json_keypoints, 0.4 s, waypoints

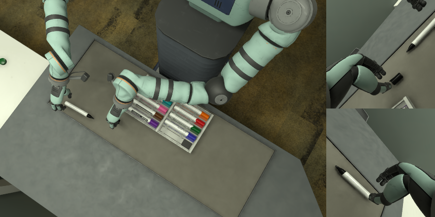R 563 -256 898, 0 0 -100, 100 6 0, 30, tips 13 18 104, 18 60 105, 4 61 106. L 511 -69 886, 0 1 -100, -100 -2 0, 19, tips 13 -23 105, 18 -55 106, 4 -55 106. Base. Camera 556 161 1893, -16 -10 -98, -54 84 0
{"right": {"points": [562.9, -256.6, 1018.4, 538.0, -257.6, 898.4, 587.8, -254.6, 898.4], "thumb": [12.9, 18.1, 104.4], "index": [17.8, 60.2, 105.4], "middle": [3.6, 61.0, 105.6]}, "left": {"points": [511.1, -69.5, 1006.1, 491.3, -69.0, 886.1, 530.6, -68.0, 886.1], "thumb": [13.3, -23.2, 104.6], "index": [17.6, -55.2, 105.9], "middle": [3.6, -55.2, 105.6]}, "base": [0.0, 0.0, 0.000]}

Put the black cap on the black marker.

{"right": {"points": [562.1, -256.0, 1019.3, 537.4, -257.0, 899.3, 586.9, -254.1, 899.3], "thumb": [12.7, 18.4, 104.6]}, "left": {"points": [514.3, -69.4, 1001.2, 494.9, -70.0, 881.1, 534.2, -69.1, 881.2], "thumb": [13.2, -23.3, 104.6], "middle": [3.6, -55.0, 105.8]}, "base": [0.0, 0.1, 0.000]}
